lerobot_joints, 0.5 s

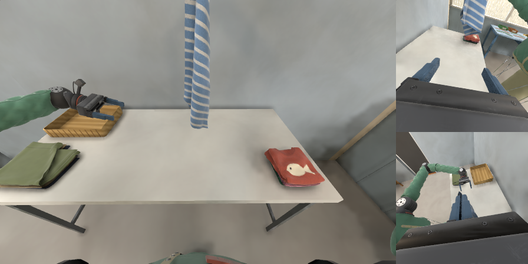R joints 114 41 -70 101 136 -64 -19, 643 0 1551, 0 85 -53, 100 0 0, 2. L joints 81 83 -85 112 158 -60 -83, 645 369 1105, 3 -95 -31, -100 -3 0, 100. Torso joints 667. Base. Head 0 42. Camera 145 3 1432, 74 0 -67, 0 -100 0
{"right_j1.pos": 114.1, "right_j2.pos": 40.9, "right_j3.pos": -70.0, "right_j4.pos": 100.8, "right_j5.pos": 135.8, "right_j6.pos": -64.3, "right_j7.pos": -18.8, "right_grip.pos": 2, "left_j1.pos": 81.0, "left_j2.pos": 82.5, "left_j3.pos": -84.8, "left_j4.pos": 111.6, "left_j5.pos": 158.2, "left_j6.pos": -59.6, "left_j7.pos": -83.1, "left_grip.pos": 91, "t1.pos": 667.0, "forward.pos": 0.0, "left.pos": 0.0, "turn_left.pos": 0.0, "pan.pos": 0.1, "tilt.pos": 42.0}

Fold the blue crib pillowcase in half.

{"right_j1.pos": 114.1, "right_j2.pos": 41.0, "right_j3.pos": -70.0, "right_j4.pos": 100.8, "right_j5.pos": 135.8, "right_j6.pos": -64.3, "right_j7.pos": -18.8, "right_grip.pos": 0, "left_j1.pos": 81.0, "left_j2.pos": 82.5, "left_j3.pos": -84.8, "left_j4.pos": 111.6, "left_j5.pos": 158.2, "left_j6.pos": -59.6, "left_j7.pos": -83.1, "left_grip.pos": 91, "t1.pos": 667.1, "forward.pos": 0.0, "left.pos": 0.2, "turn_left.pos": 0.0, "pan.pos": 0.1, "tilt.pos": 33.4}
